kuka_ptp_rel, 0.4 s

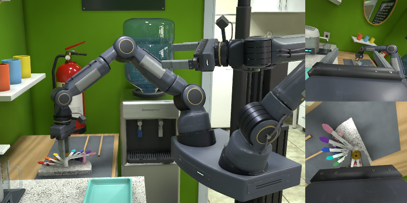R joints 8 47 -1 74 -23 58 47, 569 -295 89, 0 0 -100, 69 73 0, 27. L joints -13 -31 -13 124 60 43 107, 356 160 500, 69 -72 -7, -67 -68 29, 110. Torso joints 501. Base. Camera 835 985 600, -44 -87 -24, -89 45 0

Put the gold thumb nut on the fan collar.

R: PTP_REL {A1 -6.19, A2 0.67, A3 -10.69, A4 -0.08, A5 9.32, A6 -1.41, A7 41.21}
R: GRIP(0.0)
